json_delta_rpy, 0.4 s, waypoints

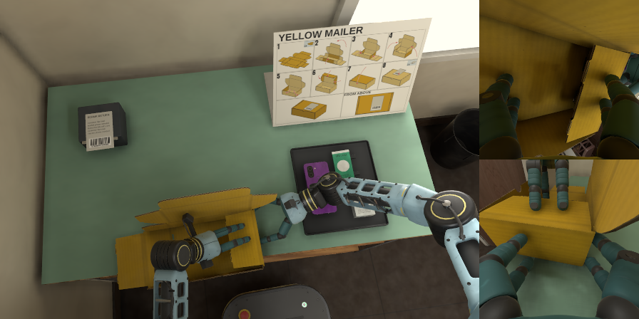R 397 51 40, -20 91 -36, 98 22 0, 80, tips 19 -48 131, 19 48 132, -19 45 131, -19 -44 131. L 360 156 51, 13 -52 -85, 19 -82 53, 112, tips 19 66 131, 19 -67 131, -19 -65 131, -19 67 131. Base. Camera 236 149 1104, 31 -7 -95, -17 -99 1

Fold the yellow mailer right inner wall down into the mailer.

{"right": {"position": {"x": 0.5, "y": 1.0, "z": -1.2}, "rotation": {"roll": 0.0, "pitch": 0.1, "yaw": -0.5}, "thumb": {"thumb_x": 0.0, "thumb_y": -0.2, "thumb_z": -0.5}, "index": {"index_x": 0.0, "index_y": 0.0, "index_z": -1.0}, "middle": {"middle_x": 0.0, "middle_y": 3.5, "middle_z": 0.0}, "ring": {"ring_x": 0.0, "ring_y": -4.0, "ring_z": 0.0}}, "left": {"position": {"x": -5.2, "y": -8.3, "z": -19.0}, "rotation": {"roll": 8.6, "pitch": -0.3, "yaw": -2.1}, "thumb": {"thumb_x": -0.3, "thumb_y": -0.9, "thumb_z": 0.1}, "index": {"index_x": 0.0, "index_y": -1.9, "index_z": -0.9}, "middle": {"middle_x": 0.0, "middle_y": -13.9, "middle_z": -6.0}, "ring": {"ring_x": 0.0, "ring_y": -3.4, "ring_z": 1.9}}, "base": {"forward": 0.0, "left": -0.1, "turn_left": 0.0}}
